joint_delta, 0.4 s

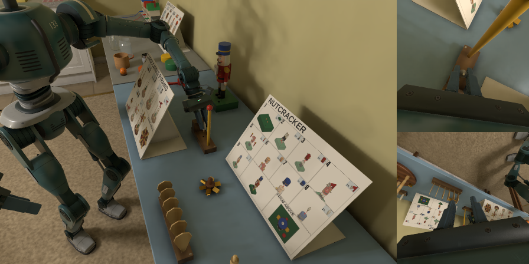R joints 74 60 -56 69 -75 91 94, 542 -375 1036, 17 52 -84, -97 -5 -22, 33. L joints 74 51 -94 84 -105 44 13, 593 267 843, 45 -21 -87, -43 -90 0, 14. Torso joints 396. Base. Camera 996 -476 1474, -39 68 -62, 86 50 0

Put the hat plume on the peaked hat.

R499500500501500499500501 L615534542571541644540492 T501 B500500500
